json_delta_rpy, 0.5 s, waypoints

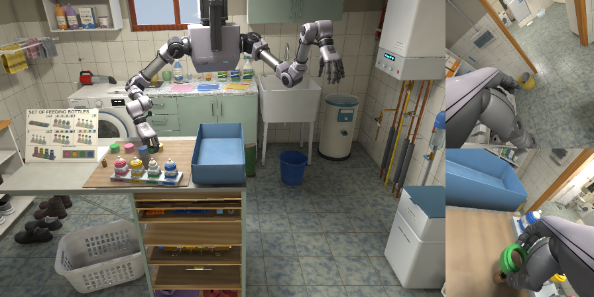R 418 -400 117, 0 0 -100, 84 55 0, 48, tips 15 16 124, 23 79 125, 5 78 125, -12 41 57, -27 38 53. L 593 425 471, 0 0 -100, -100 0 0, 96, tips 15 12 123, 26 -105 124, 5 -106 125, -16 -106 122, -40 -102 103. Base. Camera 1880 -245 851, -88 13 -47, 16 99 -3

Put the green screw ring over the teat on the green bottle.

{"right": {"position": {"x": 123.5, "y": 2.3, "z": 61.4}, "rotation": {"roll": 0.1, "pitch": 0.0, "yaw": 32.9}, "grip": 0.34, "thumb": {"thumb_x": 1.4, "thumb_y": 21.1, "thumb_z": -4.0}, "index": {"index_x": -0.9, "index_y": -12.1, "index_z": -1.2}, "middle": {"middle_x": 0.0, "middle_y": -11.1, "middle_z": -2.5}, "ring": {"ring_x": 0.0, "ring_y": 1.0, "ring_z": -0.9}, "little": {"little_x": -0.2, "little_y": 1.7, "little_z": -1.7}}, "left": {"position": {"x": -0.1, "y": -0.4, "z": -0.2}, "rotation": {"roll": -0.1, "pitch": 0.0, "yaw": 0.0}, "thumb": {"thumb_x": 0.0, "thumb_y": -0.1, "thumb_z": 0.0}, "index": {"index_x": 0.0, "index_y": 0.1, "index_z": 0.0}, "middle": {"middle_x": 0.0, "middle_y": 0.1, "middle_z": 0.0}}, "base": {"forward": 0.4, "left": 0.1, "turn_left": 0.0}}
